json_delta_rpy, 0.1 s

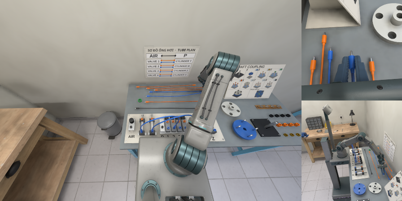R 583 -393 80, 3 -65 -76, -100 -5 1, 12. Base. Head 0 54. Camera -3 151 759, 58 0 -81, 0 -100 0

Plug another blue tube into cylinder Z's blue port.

{"arm": {"position": {"x": -12.3, "y": 1.5, "z": 10.4}, "rotation": {"roll": 5.2, "pitch": 0.6, "yaw": 3.5}, "grip": 0.00}}
